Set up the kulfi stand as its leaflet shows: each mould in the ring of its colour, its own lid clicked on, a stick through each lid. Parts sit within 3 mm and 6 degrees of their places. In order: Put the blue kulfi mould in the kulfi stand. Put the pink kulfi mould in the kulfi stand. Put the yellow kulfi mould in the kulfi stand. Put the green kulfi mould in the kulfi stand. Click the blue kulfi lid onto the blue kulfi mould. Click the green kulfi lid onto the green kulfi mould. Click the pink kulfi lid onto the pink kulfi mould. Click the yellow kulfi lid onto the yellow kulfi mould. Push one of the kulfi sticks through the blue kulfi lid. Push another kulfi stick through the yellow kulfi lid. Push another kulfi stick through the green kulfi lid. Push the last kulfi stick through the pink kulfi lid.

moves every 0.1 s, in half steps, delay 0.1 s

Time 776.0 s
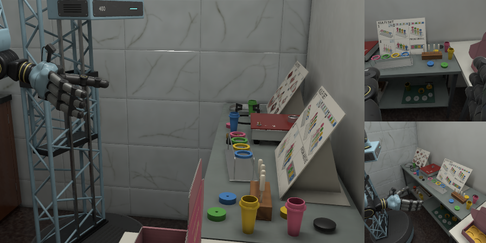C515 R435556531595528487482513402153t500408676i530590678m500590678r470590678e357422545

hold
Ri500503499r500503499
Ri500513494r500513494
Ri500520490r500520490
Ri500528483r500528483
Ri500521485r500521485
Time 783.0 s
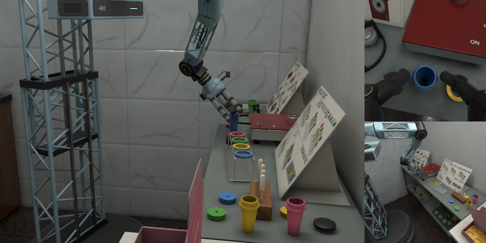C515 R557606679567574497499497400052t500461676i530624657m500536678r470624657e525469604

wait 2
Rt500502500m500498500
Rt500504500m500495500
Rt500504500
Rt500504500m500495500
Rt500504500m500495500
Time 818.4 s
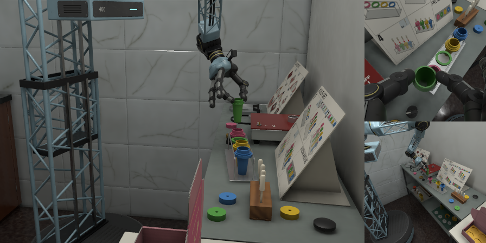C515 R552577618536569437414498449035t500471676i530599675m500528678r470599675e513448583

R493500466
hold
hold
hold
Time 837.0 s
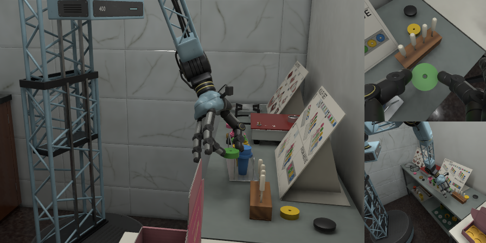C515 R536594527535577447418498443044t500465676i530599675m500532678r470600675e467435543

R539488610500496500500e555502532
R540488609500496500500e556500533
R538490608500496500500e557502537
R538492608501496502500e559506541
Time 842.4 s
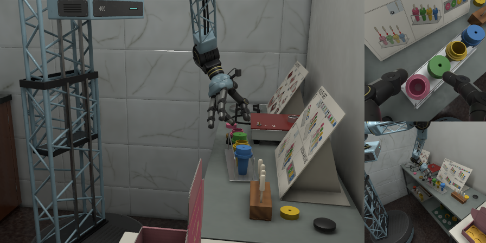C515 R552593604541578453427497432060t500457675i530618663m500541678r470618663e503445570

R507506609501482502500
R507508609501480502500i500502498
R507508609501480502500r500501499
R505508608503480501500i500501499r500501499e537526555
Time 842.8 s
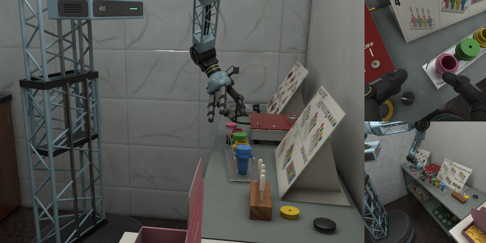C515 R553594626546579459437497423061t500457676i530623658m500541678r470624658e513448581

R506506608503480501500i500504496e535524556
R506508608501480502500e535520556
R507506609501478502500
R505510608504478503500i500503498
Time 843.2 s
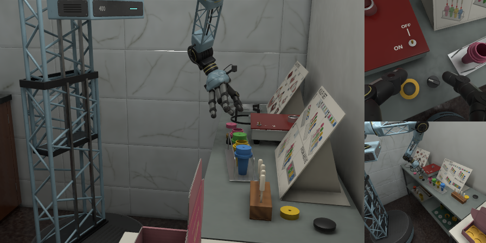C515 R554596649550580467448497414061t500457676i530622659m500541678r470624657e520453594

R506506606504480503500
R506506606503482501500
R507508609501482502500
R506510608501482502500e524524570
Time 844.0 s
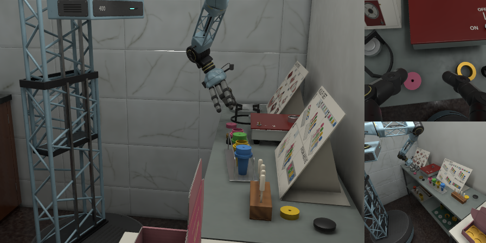C515 R557600692555582481471497404061t500457676i530625657m500540678r470624657e531462622

R500522529502494499500
R500514509
hold
R500500500
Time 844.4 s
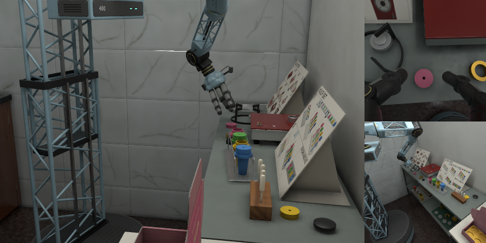C515 R557604698555582484475498403061t500457676i530625657m500540678r470624657e532466628

hold
R500502500
R499518498
R499536498
R500556500
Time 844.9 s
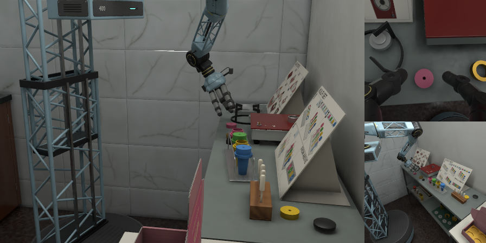C515 R557607698555582484475498403061t500457676i530625657m500540678r470624657e532467628

R500566500
R500564500
R499552498500500500500
R500536500
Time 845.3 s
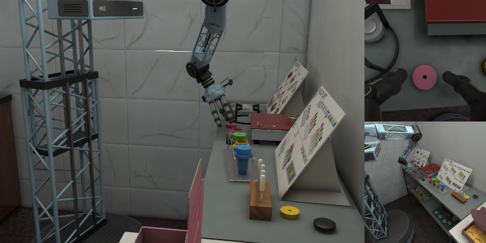C515 R557619698555582484475498403061t500457676i530625657m500540678r470624657e532477631

R498522501
R500510500
hold
hold
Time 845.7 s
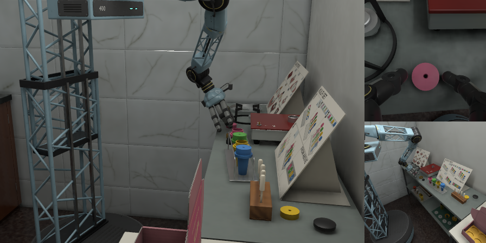C515 R557624698555582484475498403061t500457676i530625657m500540678r470624657e531481632

hold
Rt500504500m500497500
Rt500505500m500495500
Rt500505500m500495500
Rt500506500m500495500
Rt500506500m500495500
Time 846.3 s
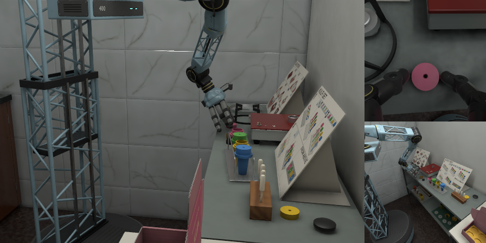C515 R557623698555582484475498403053t500461676i530625657m500537678r470624657e531481632

Rt500506500m500495500
Rt500502500m500499500
Rt500503499i500499501m500495499r500499501
Rt500506498i500493506m500491497r500493506
Rm500490497
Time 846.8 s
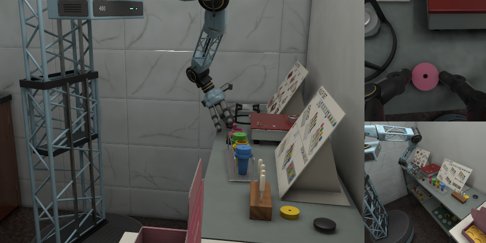C515 R557623698555582484475498403046t500465676i530624657m500534678r470624657e531481632

R500490500t500507498i500492506m500490498r500492506
R500470500i500492506r500492506
R499444498i500492506r500492506
R498420496500502500500t500506499i500492505r500492505
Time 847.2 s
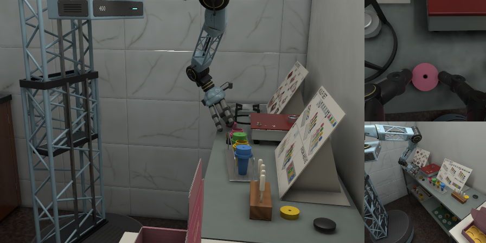C515 R557621698555582484475498403044t500466676i530615664m500533678r470615665e532479632

R498418477500506500500i500492505r500492505
R494434441498510501500i500492505r500492505e492446446
R493454410498514501500i500492505r500492505
R492468398500518500500i500492504r500493504
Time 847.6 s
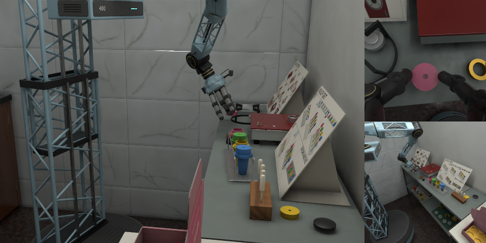C515 R557606692555582482471498404044t500466676i530606671m500532678r470605671e532467625

R493476395500520500500
R490484394500520500500i500495502
R492484393498520501500
R489484392498522501500i500497501r500498501
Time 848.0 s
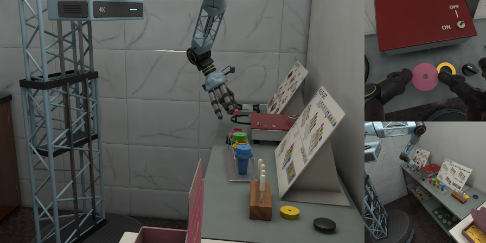C515 R555600671552582475459498409044t500466676i530597675m500532678r470599675e527460609

R490484394498522501500
R493484395500522500500e463476427
R493484395500520500500e460478430
R492482393500520500500e459470431
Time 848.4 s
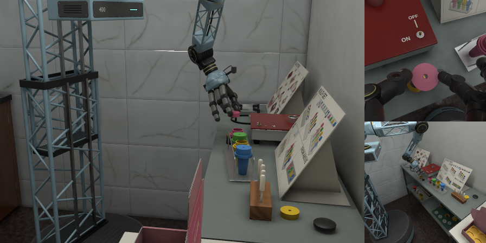C515 R553597649547582467446498416044t500466676i530594676m500532678r470597676e521454594

R491484400498518501500e461470441
R491484411498514501500
R494490430498510501500
R497490451500506500500
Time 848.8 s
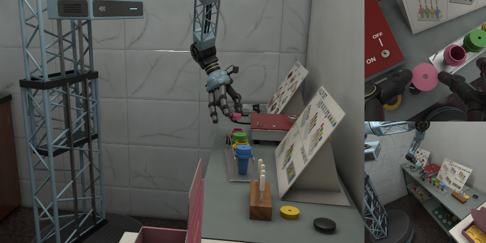C515 R552594629543582462436497423044t500466676i530594676m500532678r470597676e513448582

R498496472500504500500
hold
hold
hold
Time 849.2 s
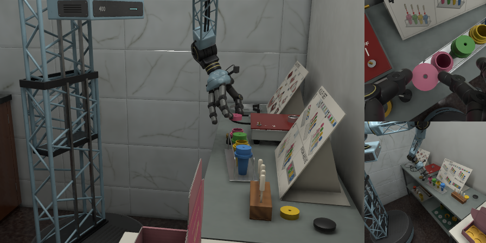C515 R551593621541582460434497425044t500466676i530594676m500532678r470597676e509446578

R500500482
R501502464
R500504445
R499508436
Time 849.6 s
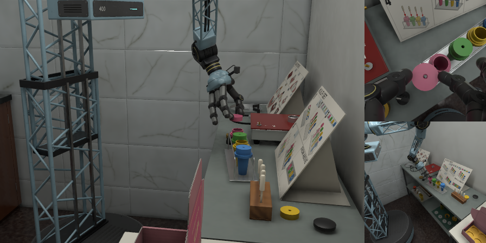C515 R551593618541582460433497425044t500466676i530594676m500532678r470597676e508445576

R500514445
R500520462
R500520482
R500518496
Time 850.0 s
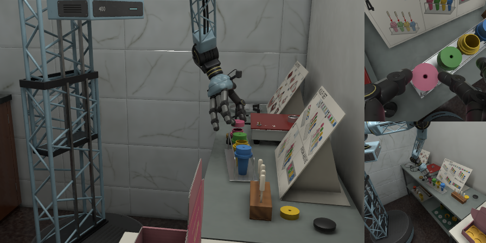C515 R551596607541582460434497425044t500466676i530594676m500532678r470597676e504445571

R500516500
R500514500
R500514500
R498514501
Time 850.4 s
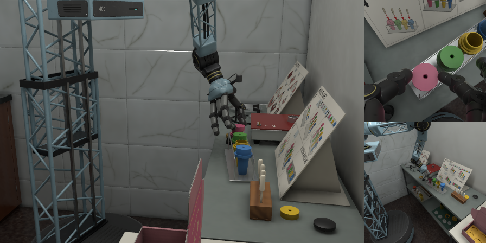C515 R552599606541582460434497425044t500466676i530594676m500532678r470597676e504448570

hold
hold
hold
R500502500t500511497i500504498m500483495r500501499
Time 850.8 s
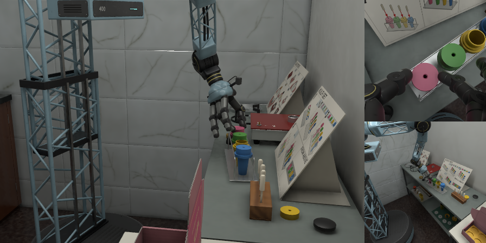C515 R551601607541582460434497425044t500466676i530594676m500532678r470597676e504450571

R500506500t500518495i500505498m500474492r500502498
R500510500t500520494i500503499m500471490r500500499
R500512500i500499501m500471490r500499500
R500516500m500470490r500498501
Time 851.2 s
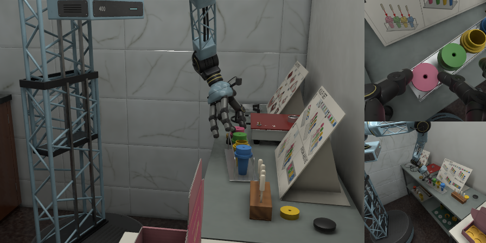C515 R552602607541582460434497425042t500467676i530598674m500532677r470598675e504450571

R500520500i500497501r500498501
Rm500470490r500498501
R498514501
R498504501
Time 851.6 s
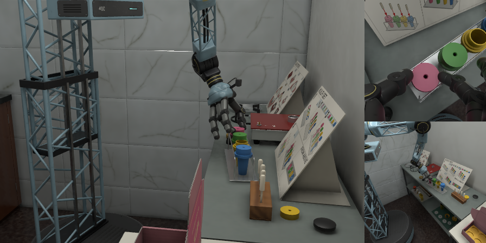C515 R552603606542581460434497425042t500467675i530595676m500532677r470596675e505451571

R498496501
R500496500
hold
hold
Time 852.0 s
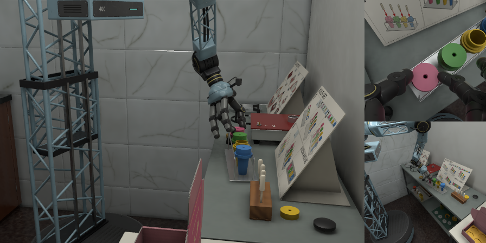C515 R552602606541582460434497425041t500467675i530595676m500532677r470595676e505450571

Rt500510497m500485496
Rt500499500m500499500
R498500501500498500500m500501500
hold
R500500500t500499500
R500498500502498499500i500502499m500500499r500502499
